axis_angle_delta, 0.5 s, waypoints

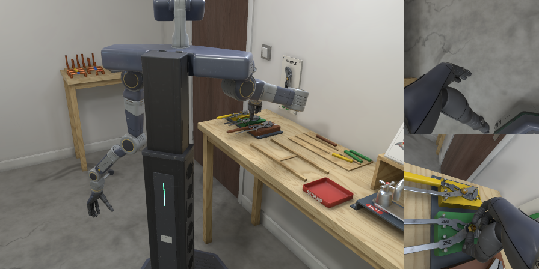R 617 -186 895, 3 0 -100, 98 22 3, 9, tips 18 30 106, 18 65 108, 6 43 73, -10 40 64, -21 39 58. L 107 468 496, -9 -47 -88, -15 -87 48, 96, tips 15 12 123, 21 -106 124, 4 -106 125, -13 -107 122, -28 -104 102. Base. Camera -1187 -453 1612, 87 26 -41, 29 -96 0

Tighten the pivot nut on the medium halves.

right position: 0.3 0.1 0.1; rotation: 0.01 0.00 1.00 38.6; gripper: 0.9; thumb: 0.0 0.0 0.0; index: 0.0 0.0 0.0; middle: 0.0 0.0 0.1; ring: 0.0 0.0 0.2; little: 0.0 0.0 0.1
left position: 0.0 0.1 0.0; rotation: 0.99 0.10 -0.13 0.1
base: 0.0 0.0 0.0
